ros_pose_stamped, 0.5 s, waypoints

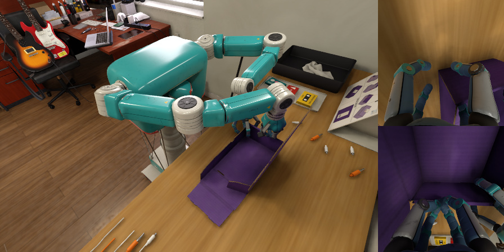R 531 106 85, 5 18 -98, -69 71 9, 0, tips 0 -2 121, 6 0 122, 0 5 121, -6 0 122. L 427 114 27, 32 -9 -94, 72 67 18, 53, tips 0 33 123, 33 0 123, 0 -33 123, -34 0 123. Base. Camera 642 -446 672, -50 47 -73, 73 68 -6
right_pose: {position: {x: 0.5308, y: 0.1059, z: 0.0854}, orientation: {x: -0.370, y: 0.924, z: 0.074, w: 0.058}}
right_gripper: {position: 0.0000}
right_thumb: {thumb_x: 0.0000, thumb_y: -0.0024, thumb_z: 0.1206}
right_index: {index_x: 0.0065, index_y: 0.0000, index_z: 0.1224}
right_middle: {middle_x: 0.0000, middle_y: 0.0046, middle_z: 0.1209}
right_ring: {ring_x: -0.0064, ring_y: 0.0000, ring_z: 0.1216}
left_pose: {position: {x: 0.4269, y: 0.1136, z: 0.0268}, orientation: {x: 0.406, y: 0.899, z: 0.025, w: 0.164}}
left_gripper: {position: 0.0531}
left_thumb: {thumb_x: 0.0000, thumb_y: 0.0332, thumb_z: 0.1228}
left_index: {index_x: 0.0330, index_y: 0.0000, index_z: 0.1227}
left_middle: {middle_x: 0.0000, middle_y: -0.0333, middle_z: 0.1231}
left_ring: {ring_x: -0.0336, ring_y: 0.0000, ring_z: 0.1232}
base: {forward: 0.0000, left: 0.0000, turn_left: 0.000}

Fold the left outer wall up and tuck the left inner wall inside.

right_pose: {position: {x: 0.5289, y: 0.0792, z: 0.1167}, orientation: {x: -0.373, y: 0.925, z: 0.063, w: 0.045}}
right_thumb: {thumb_x: 0.0000, thumb_y: 0.0104, thumb_z: 0.1120}
right_index: {index_x: -0.0158, index_y: 0.0000, index_z: 0.1066}
right_middle: {middle_x: 0.0000, middle_y: -0.0147, middle_z: 0.1071}
right_ring: {ring_x: 0.0152, ring_y: 0.0000, ring_z: 0.1070}
left_pose: {position: {x: 0.4298, y: 0.1143, z: 0.0531}, orientation: {x: 0.405, y: 0.899, z: 0.025, w: 0.163}}
left_gripper: {position: 0.0534}
left_thumb: {thumb_x: 0.0000, thumb_y: 0.0329, thumb_z: 0.1224}
left_index: {index_x: 0.0330, index_y: 0.0000, index_z: 0.1225}
left_middle: {middle_x: 0.0000, middle_y: -0.0337, middle_z: 0.1230}
left_ring: {ring_x: -0.0332, ring_y: 0.0000, ring_z: 0.1235}
